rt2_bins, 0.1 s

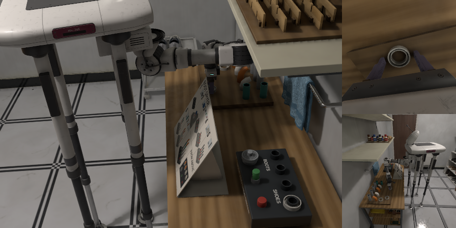R 561 214 44, 0 -1 -100, 21 98 -1, 77. Base. Camera 47 -1393 1091, 15 80 -58, 97 -23 -7

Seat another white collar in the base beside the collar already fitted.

0 128 128 127 128 128 128 145 128 128 128
